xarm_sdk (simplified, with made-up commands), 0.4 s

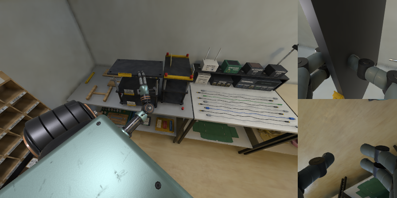R 228 -303 882, 9 -14 -99, 21 97 -12, 36, tips 0 -27 145, 12 26 147, -12 26 147. L 505 447 1197, 54 72 43, 23 37 -90, 5, tips 0 8 140, 12 -14 146, -12 -14 146. Base. Head 40 50. Camera 113 45 1613, 49 41 -77, 64 -77 0
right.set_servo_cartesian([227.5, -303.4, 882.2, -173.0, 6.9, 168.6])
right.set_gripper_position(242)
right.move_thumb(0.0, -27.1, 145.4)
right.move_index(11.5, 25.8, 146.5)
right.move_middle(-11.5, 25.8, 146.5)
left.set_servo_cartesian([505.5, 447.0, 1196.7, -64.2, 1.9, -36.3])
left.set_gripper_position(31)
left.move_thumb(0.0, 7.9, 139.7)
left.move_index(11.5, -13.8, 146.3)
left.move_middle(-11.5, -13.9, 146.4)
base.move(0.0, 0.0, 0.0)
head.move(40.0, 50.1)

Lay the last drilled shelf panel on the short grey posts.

right.set_servo_cartesian([227.1, -301.2, 883.1, -172.8, 7.0, 168.6])
right.set_gripper_position(245)
right.move_thumb(0.0, -27.4, 145.5)
right.move_index(11.5, 26.3, 146.6)
right.move_middle(-11.5, 26.3, 146.6)
left.set_servo_cartesian([505.0, 450.6, 1197.7, -63.3, 1.8, -36.3])
left.set_gripper_position(0)
left.move_thumb(0.0, -9.7, 133.1)
left.move_index(11.5, 19.1, 122.4)
left.move_middle(-11.5, 20.1, 122.4)
base.move(-0.6, 1.4, 0.0)
